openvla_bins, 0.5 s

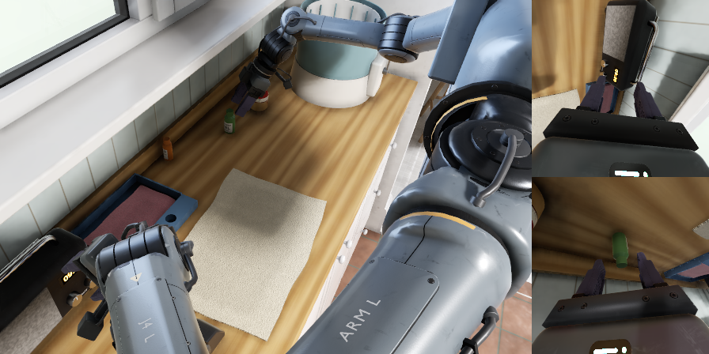R -80 -212 1308, -54 69 49, 23 68 -70, 58. L -278 158 687, -68 28 68, -60 -75 -29, 52. Base. Camera 838, 6 -73 -68

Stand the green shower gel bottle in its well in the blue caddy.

104 158 148 129 127 128 157 128 128 128 128 128 128 141 128 128 128
